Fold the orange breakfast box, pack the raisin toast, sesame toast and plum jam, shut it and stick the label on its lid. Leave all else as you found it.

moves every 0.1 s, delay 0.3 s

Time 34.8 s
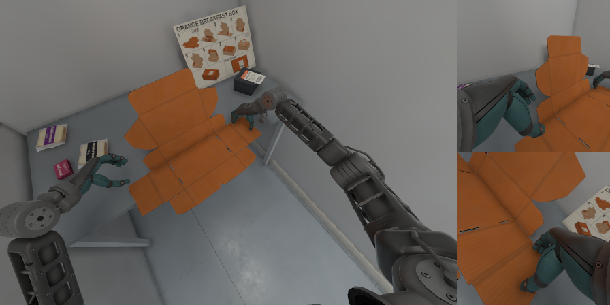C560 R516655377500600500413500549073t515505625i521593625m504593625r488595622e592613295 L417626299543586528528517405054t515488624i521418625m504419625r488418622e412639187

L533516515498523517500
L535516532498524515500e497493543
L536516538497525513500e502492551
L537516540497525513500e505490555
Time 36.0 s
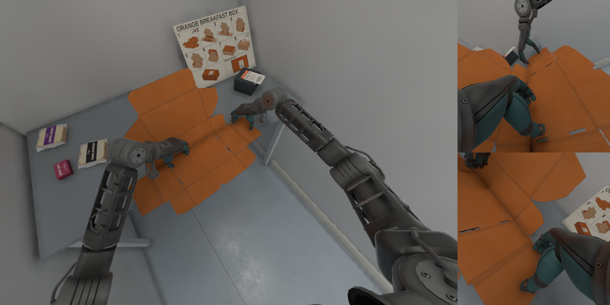C560 R516654377500600500413500549073t515504625i521593625m505592625r488595622e592613295 L453647327494600504432499427054t515488624i521418625m504419625r488418622e417625227

R501511495500501500500 L491510510501502500500
R499511495500503500500 L489502510501502500500
R498511496500504501500 L490501508500503500500
R497511496500503501500 L490500506500503500500
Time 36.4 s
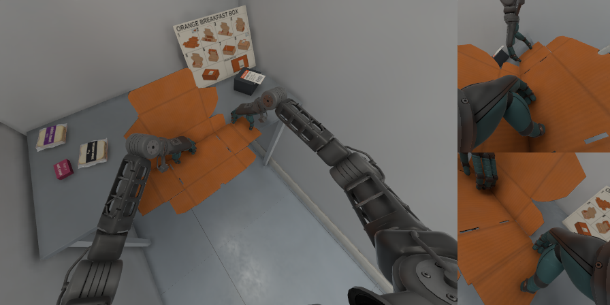C560 R516654377500600500413500550073t515504625i521593625m505593625r488595622e592613295 L453655334492600505427497431054t515488624i521418625m504419625r488418622e420623231

R497511496499502500500 L491500505500502500500
L495501503500501500500
L498501500r499501500
R500510494500500500500 L502502495502500502500
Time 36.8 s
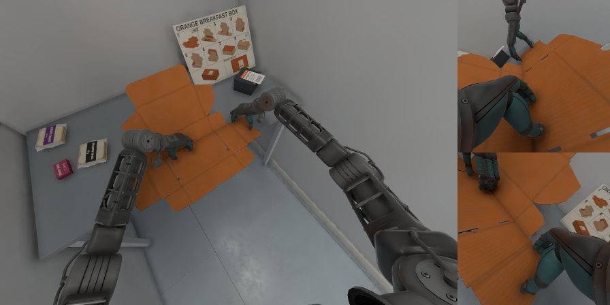C560 R515655378500600501416499554076t514501625i521593625m504591624r488595622e592614295 L450655337493600505425498434054t515488624i521418625m504419625r488417622e420620234

L504503491504500503500r499500500
L505505489504500503500
L504506491503500502500
L502509494
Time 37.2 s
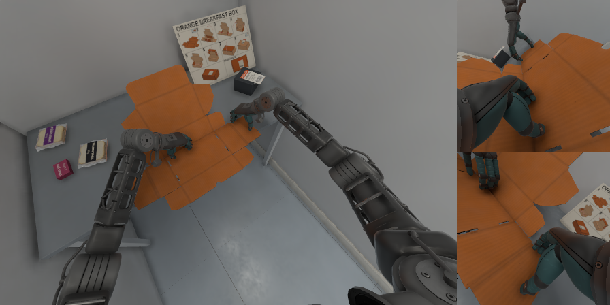C560 R515655378500600501416499554076t514501625i521593625m504591624r488595622e592614295 L450655337491599508424498435055t515488624i521418625m504419625r487418622e420621232

L502512495
L501512495i501500501
L501512495
Li502499501
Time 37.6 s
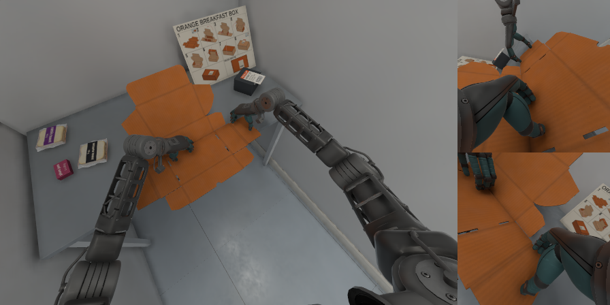C560 R515655378500600501416499554077t514500625i521593625m504591624r488595622e592614295 L451656336490599512424500435054t515488624i520419625m504419625r487418622e419624230

Li502498501
hold
R501505492499501501500t502514500i500491500m500498500r500491500 Li502497501
R503496488500502501500t502530498i500482500m500493500 Lt500499500
R506491476503506503500t504545492i499474498m500487499 Li503496501
R512491460507512506500t504544487i499474496m500483498r500493500
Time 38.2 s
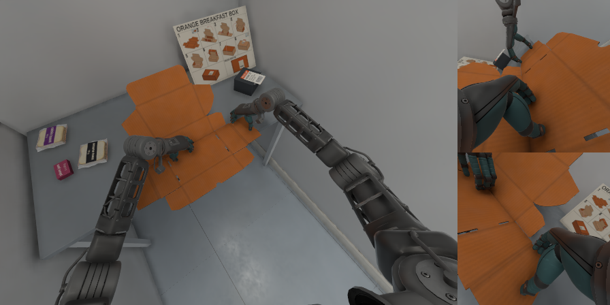C560 R515655377500600501416499554075t513501625i521592625m504591625r488593622e592614295 L451656336490599513424501434054t515489624i520420625m504419625r487418622e419624229

R518496446510516509500t500487501i500503500m500495501r500494500
R516499450508515508500r500495500 Li502497501
R508499471504508505500i501514502
L502512495497500502500i503496501
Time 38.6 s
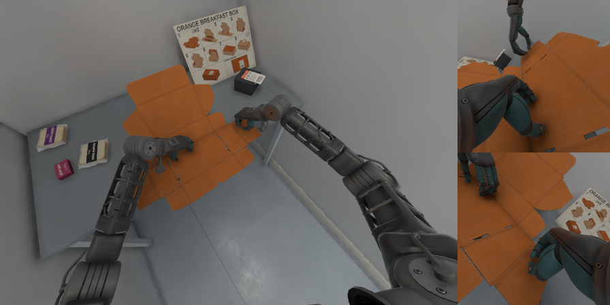C560 R519651364493599510425488565011t517544618i520565623m504575624r488582622e608616285 L451656336490599513425501434054t515488624i521419625m504419625r487418622e419624229

R501500500
hold
R502501498500500500500 L502501498500500500500
hold
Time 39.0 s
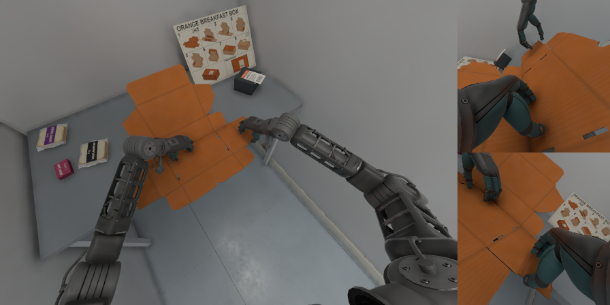C560 R520651358489598514430482570049t515515624i521579625m504579625r488580622e615616279 L451656336490599513425501434054t515488624i521419626m504419625r487418622e419624229

Li502497500
R500500500 Li499501499
Li499502499
hold
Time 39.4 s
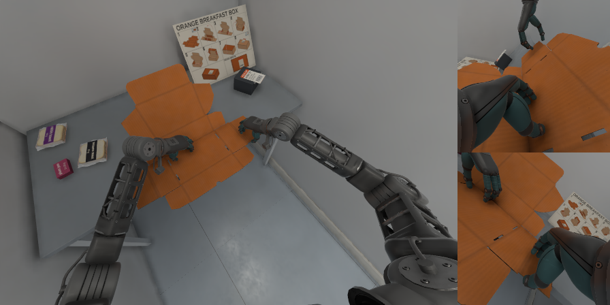C560 R521651358489598514430482570049t515514624i521579625m504579625r488580622e614616279 L451655336491599514425502434056t515488624i523416626m504419625r487418622e419624229

R505499484503505503500 L500503500499500501500
R511496463508513506500e533492472 L499504501499501501500i499502500
R516495445511517509500e543484463 L500506501498501502500
R512497440512517510500e534493457 L500507500
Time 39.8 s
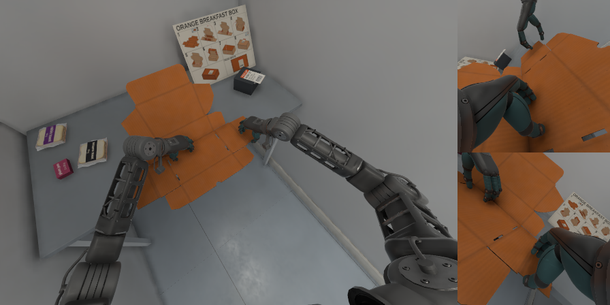C560 R521650356488598516432481571049t515514624i521579625m504579625r488580622e616616278 L451656336490599513425501434055t515488624i522417625m504419625r487418622e419624229

R506500442513516510500e517515447 Li499501500
R496506446514515509500e498537438
R488511449515514508500e482548432
R482513454516513507500e470549429 Li500498500
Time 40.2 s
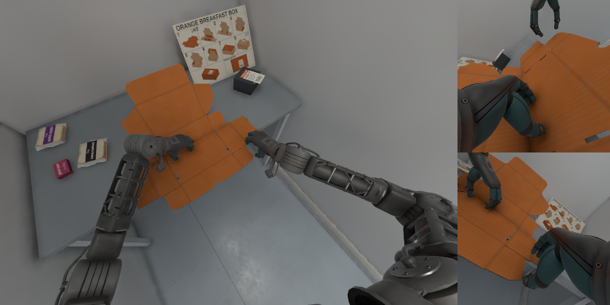C560 R525649335482592535453461579049t515514624i521579625m504579625r488580622e629615260 L452656336490599512424500435053t515488624i521420625m504419625r487418622e419623231

R478514457517512506500e464541430 Li500499501
R476516458517511505500e463531439
R474517457517510505500e468521459 Li500498501
R473519457518510505500e470517472
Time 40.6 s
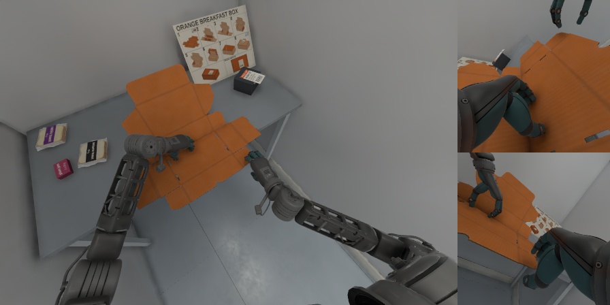C560 R519653317481580557473440575049t515514624i521579625m504579625r488580622e619633233 L451656336490599512424500435054t515488624i521419625m504419625r487418622e419623231

R475528465517507505500e471515485
R478541476515504504500e472514496
R480543494512501503500
R479536509510500502500
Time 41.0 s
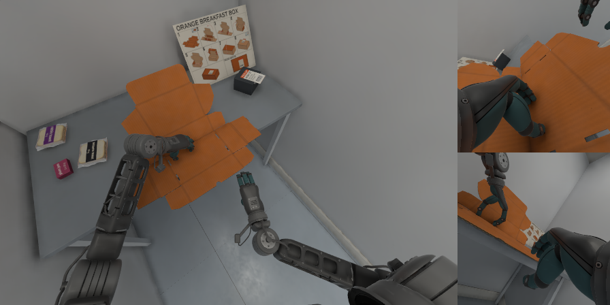C560 R509661301485563576487422562049t515514624i521579625m504579625r488580622e606640220 L451656336490599513424501435054t515488624i521419625m504419625r487418622e419623231

R477523524508500501500 Li500498501
R477513531506500501500
R484504524504500501500
R493501511
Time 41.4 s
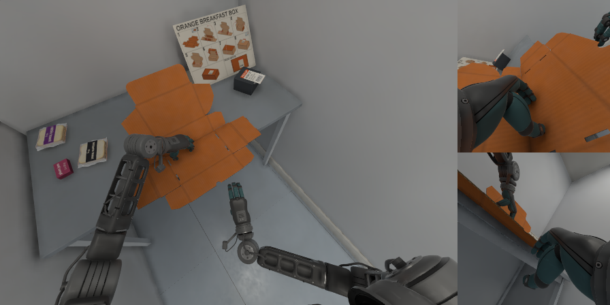C560 R500675303484550585490414549049t515514624i521579625m504579625r488580622e595646225 L451656336490599513424501435054t515488624i521419625m504419625r487418622e419623231

Li499497500
hold
hold
R502491499 L499509499
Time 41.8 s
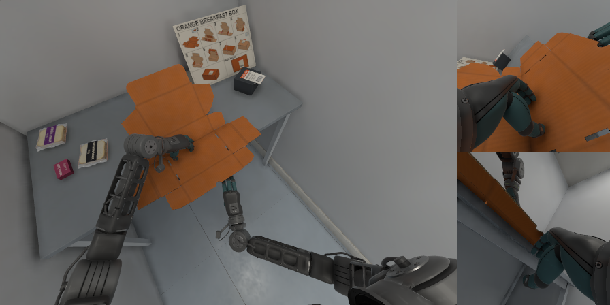C560 R496676309484547587491412546049t515514624i521579625m504579625r488580622e589648229 L451656336490599513424501435054t515488624i521419626m504419625r487418622e419623231

R503481499 L499510499
R502472500499500500500
R500469501497500499500
R498465503496500499500m500503500 L499510498i501497500
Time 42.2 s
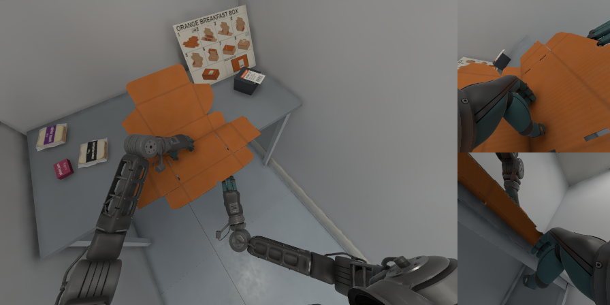C560 R496673309483547587491412546049t515514624i521579625m504578625r488580622e591647228 L451656337490599513424501435054t515488624i521419625m504419625r487418622e419623231

R496464505494500499500m500504500
R492465510494500499500m500505500
R488468516494500499500m500506500 Li502497501
R485473521494500498500
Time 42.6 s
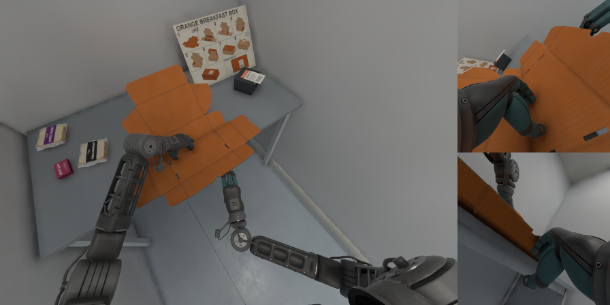C560 R496660310484552584490415551048t515514624i521579625m504576625r488580622e592647226 L451655337490599513424501435054t515488624i520419625m504419625r487418622e419623231

R483477524493499498500m500507501e476506516
R481484527490498498500e479505529
R480490530487496497500i500504501e482503538 Lt499501501i503497501
R482497528485492496500i501508501m501501500e487500537
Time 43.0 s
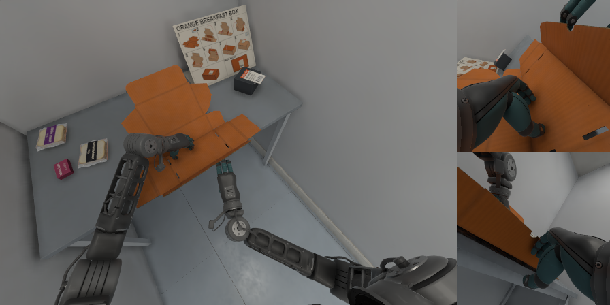C560 R490649317485560579489420559048t515514624i521576625m504579625r488580622e584649228 L451655337490599513424501434054t515488624i520418625m504419625r487418622e419623231

R487502523484489495500i501511501m500498500e494498533
R493505515484489495500i501511501m500497500e500497527
R497505509487491496500i501510501m500497500e503496523 Lt500497499i502500500m500501500
R500505503492494497500i501509500e503497514 Lt500490499i501504500m500502500
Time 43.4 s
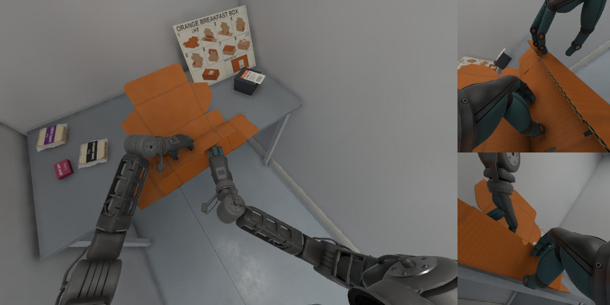C560 R483647328482574565479433571049t515514624i521575625m504582626r488580622e579649241 L451656337490599513425501434055t515488625i520416626m504419625r487418622e420623231

Re502499506 Lt501484498i501508500m500504500
Ri501505500 Lt501489499i501508500m500503500
R501504499499501500500i501503500 Lt501497500i501506500m500501500
Lt500513501i502500500m500496500
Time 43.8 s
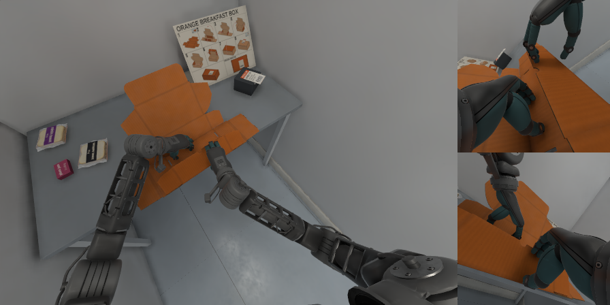C560 R482648330479582554470442576051t515514624i521582625m504580626r488580622e580648247 L451656337490599513425501434046t515481624i520418625m504421625r487418622e419623230

Ri500502500
Lt500514500
Ri500502501 Lt500512500i503500500
Ri500501501 Lt500509500
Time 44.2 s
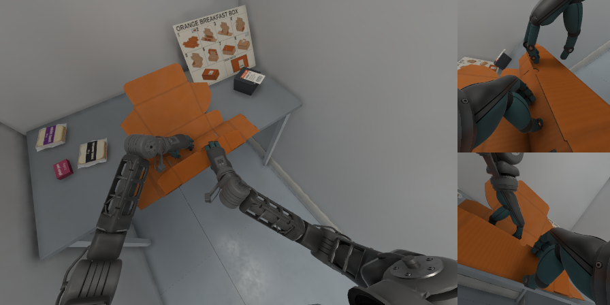C560 R482648330479582554470442576051t515514624i522582625m504580626r488580622e579648247 L451656337490599513425501434047t515481624i519418625m504419625r487418622e420623231

R501504500499499499500 L500511496
R501505502i500501500 L500514496
R502505503499498500500i500501500 L500515495t500501500i503502501
R502505504499498500500i500501500 Lt500499500i504501501
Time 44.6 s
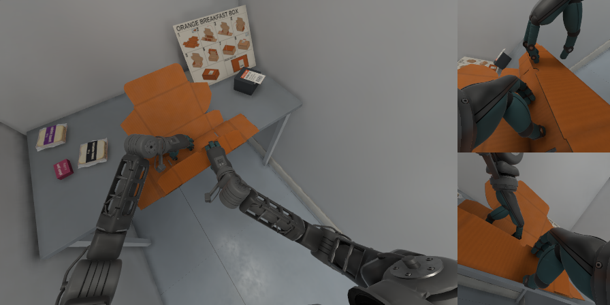C560 R482648330479582554470442576051t515514624i521581626m504580626r488580622e580648247 L451656337490599513425501434059t515492624i520417625m504418625r487418622e420623231

R502506504499498499500
R502506504 Lt500497501
R503506503499499499500
R503507502i499506500 Lt500496501i503502501
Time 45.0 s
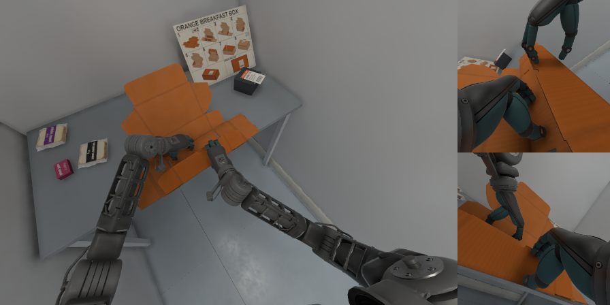C560 R482647332477582553468442575049t515514624i521577625m504580626r488580622e581648249 L451656337490599514425501434060t515493624i520418625m504418625r487418622e420623230

Ri499507500 Lt500496500
Ri499508500 Lt499495500
R503506501 Lt499494500i503503501
Ri499509501
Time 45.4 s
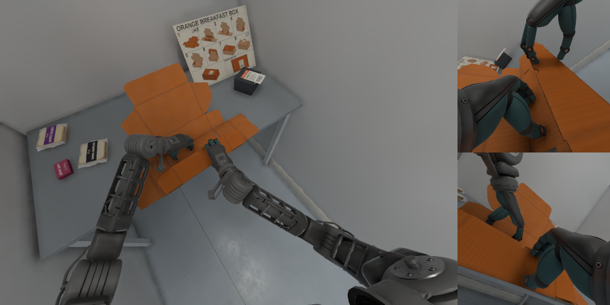C560 R482647332475581553466442574048t515514624i521576625m504580626r488580622e582647250 L451656337489599514425501434059t515492625i521417625m504418625r487418622e420623231

Ri499509501 Lt499494500
Ri499510501 Lt500494500i503504501
hold
Ri500511501 Lt500494499
Ri500512501 Li504504500
L501516495
Ri499513500 Lt501498500
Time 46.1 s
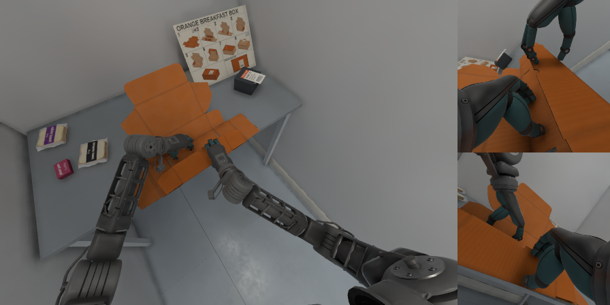C560 R482647332476582552466442574048t515514624i521576625m504580626r488580622e582647250 L451656337490599514425502434055t514488625i521417626m504418625r487418622e420623230

Lt501499501i503504500
Ri499514500 Lt501500501
hold
Ri500514500 Lt501501500i503504500
Lt502502500
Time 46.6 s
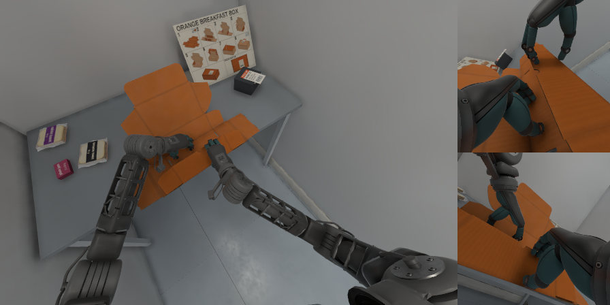C560 R482648332476582552466442574049t515514624i521577625m504580626r488580622e582647250 L451656338490599514425502434052t514485624i521418625m504418625r487418622e420623231

hold
Ri500514500 Lt502503500
hold
Ri499515500 Li502504501
Lt502503501i502503501
Lt503504501
hold
Ri500515499 Lt503505500
R505503498503504500500i500516499
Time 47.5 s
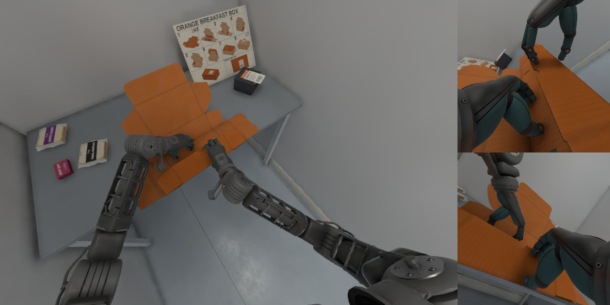C560 R482648332476582552466442574049t515514624i521578625m504580626r488580622e582647250 L451656338490598514425502434052t514486624i521419626m504418625r487418622e420623231

R508500491508508503500 Lt503505500i502502500
R511500482510509504500i500505500 Lt503504500
R513499477509508503500i500497501
R513501479506506502500i500493501
R512503481503504501500i500490501 Lt502504501i501501501
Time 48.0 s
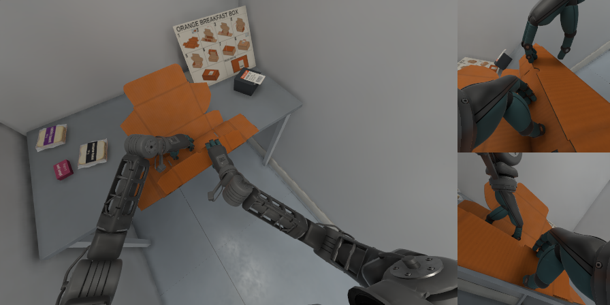C560 R484647331477577560472436572057t515514624i521593625m504580626r488580622e582649243 L451656338490599514425502434054t515488624i522420625m504418625r487418622e420623230

R511505484i500489501e512498490
R510507486500501500500i500486500
R509508488i500483500 Li501500500
R508510487i499480500
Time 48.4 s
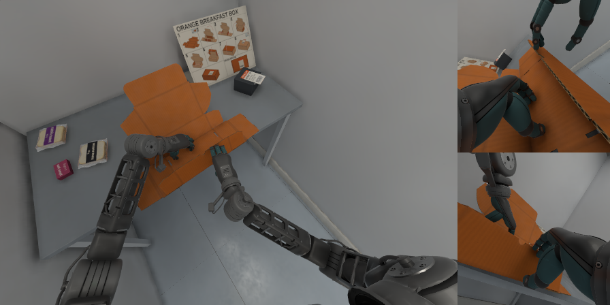C560 R488645324479571567479429568056t515514624i521593625m504580626r488580622e585649235 L451656338490599514424501434054t515488624i522420625m504418625r487418622e420623231

R509512486i499478499 Li500499501
R510515484i499476499 Lt501504500
R509516486i499473498 Li500498501
R506516490i500471498
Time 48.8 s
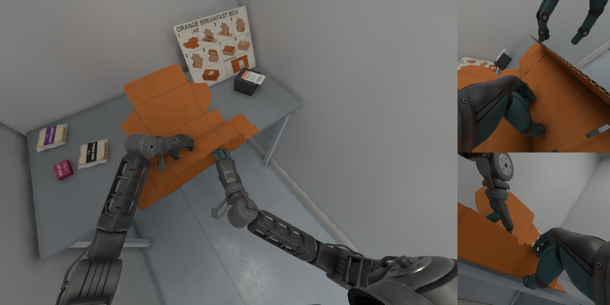C560 R491644321478569569480428566056t515514624i521592625m504580626r488580622e589648232 L451656338489599513424501435054t515488625i521420625m504418625r487418622e420623231

Ri500469497
R502515497496500497500i500467496 Lt502503499i502497500
Ri500465495
Ri500464495
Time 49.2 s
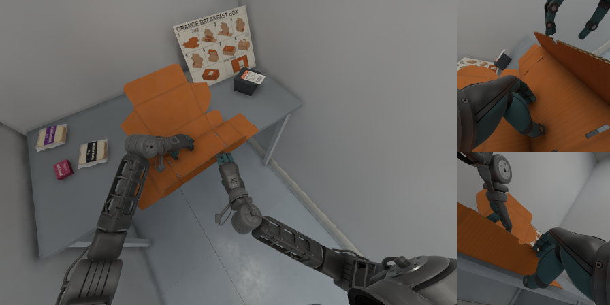C560 R493645318478568570481427565056t515514624i521592625m504580626r488580622e591648230 L451656337490599514424501435054t515489625i520420626m504418625r487418622e420623230

Ri500463494 Li502497500
Ri500463493 Li501496501
Ri500463493
Lt501502501
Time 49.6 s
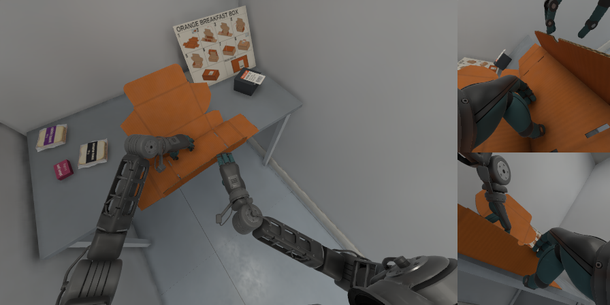C560 R493644318477567571481426564054t515514624i520587625m504580626r488580622e591647230 L451656337490599514424502435055t515489624i521419625m504418625r487418622e420623230

Li502496501
Ri501467492
Ri501473495m500498500r500499500
R500515496t500505500i501489499m500498499r500495500 Lt501501501i502495501
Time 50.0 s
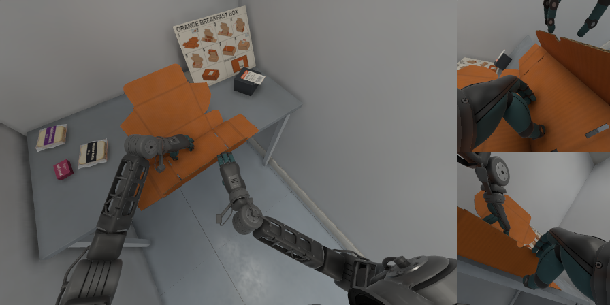C560 R494643318477567571481425564052t515514624i520583625m504580626r488580622e591647230 L451656337490599514424502435055t515489624i521419625m504418625r487418622e420623230

R500505495t500507500i500494500m500498499
R510501496493498496500i500495500
R526500498493496497500
R540505508492492498500t500504499i500494500m500497500r500502500e550479516
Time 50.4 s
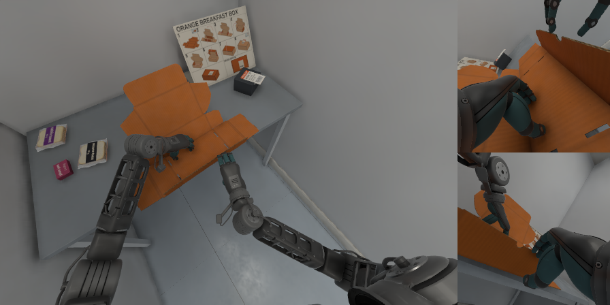C560 R494643317478568570481427565047t515518624i520583625m504577625r488576622e591647230 L451656337490599514424501434055t515488625i521419626m504418625r487418622e420623230

R542510523491488499500t500496500i500498500m500500501e559469532 Lt500504500
R539512534490485499500e560460545
R537513538489484499500e557451548
R537514537488484499500e552442548 Lt500503499i502496500
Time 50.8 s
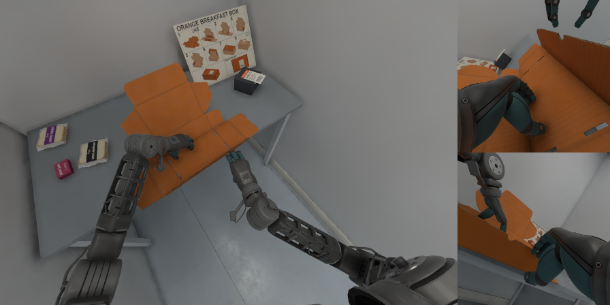C560 R506644321473575560472434570039t516522624i521576625m504576625r488577622e608640236 L451656337490599513425501434054t515487625i521418626m504418625r487418622e420623231

R537514537488485500500e544435547
R529510528491489500500e529447535
R516505513 Lt500503500
R504503500
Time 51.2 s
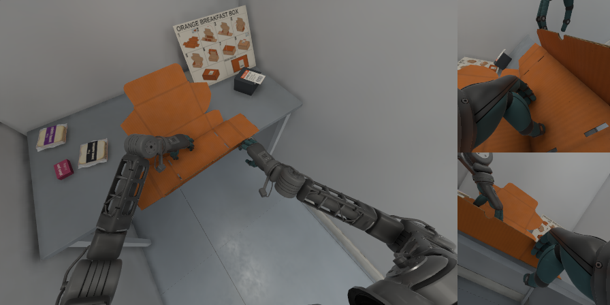C560 R519650336463583541455445570044t515517624i521577625m504577626r488577622e629619255 L451656337490599514425501434055t515488624i521418625m504418625r487418622e420623230

hold
hold
hold
Lt500503501
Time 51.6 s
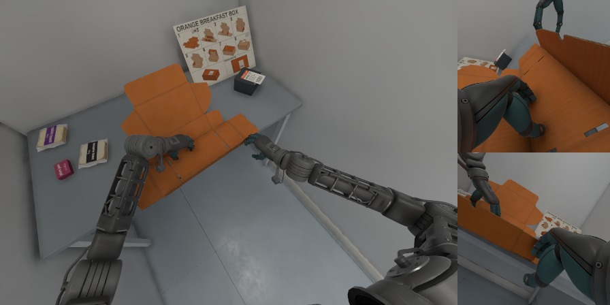C560 R523651340461584536452447570044t515517624i521577625m504577626r488577622e632612259 L451656337490599514425501434055t515488624i521418625m504418625r487418622e420623230

R501502497
R502503496 Li502497501
R502502496
hold
hold
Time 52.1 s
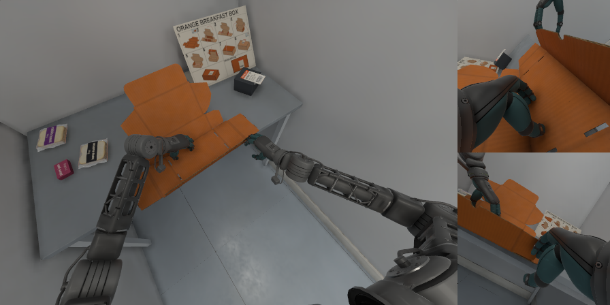C560 R523651340461584537452447570044t515517624i521577625m504577626r488577622e632612259 L451656337490599513425501434055t515488625i521418625m504418625r487418622e420623231

R500501500499499500500
R493501509495499497500e493498519
R485500519491499493500e484497535
R478495522486498490500e475498544
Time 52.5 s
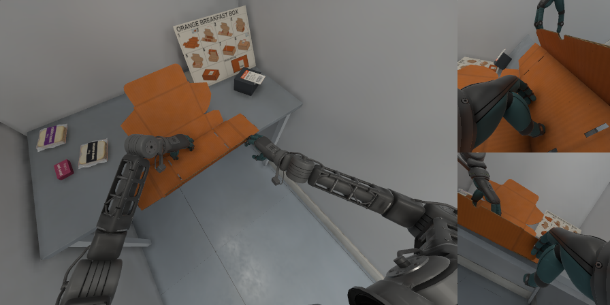C560 R523651339461584536452447570044t515517624i521577625m504577626r488577622e632612259 L451656337490599514425501434055t515488625i521418626m504418625r487418622e420623231

R476491518483498487500e468503543
R472489510482497486500e459513538
R468489503482497487500e453516535 Lt500503499
R468490493486497490500
